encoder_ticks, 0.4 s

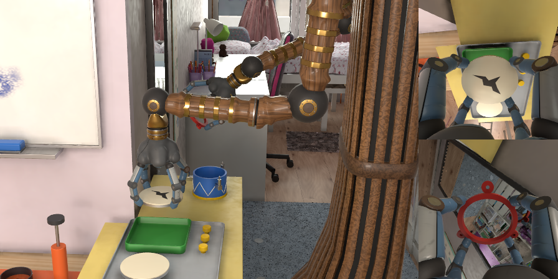R joints -61 -47 34 114 -18 -37 70, 512 -350 228, 76 -7 -65, 63 -21 75, 129, tips 0 -77 179, 74 -1 179, 0 72 179, -74 0 179. L joints -26 0 26 94 0 -94 44, 534 256 142, 0 -1 -100, -72 -69 1, 122, tips 0 75 179, 69 1 179, 0 -67 178, -72 1 179. Torso joints 670. Camera 209 1738 829, 11 -94 -32, -99 -12 0
1357,1508,2430,3343,1838,1626,2845,129,0,-77,179,74,-1,179,0,72,179,-74,0,179,1750,2043,2343,3121,2046,978,2552,122,0,75,179,69,1,179,0,-67,178,-72,1,179,670

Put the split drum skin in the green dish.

1357,1508,2430,3343,1838,1626,2845,114,0,-65,178,48,1,176,0,48,176,-48,3,175,1767,2052,2356,3082,2036,1014,2550,107,0,60,178,42,0,174,0,-44,174,-45,-2,175,670
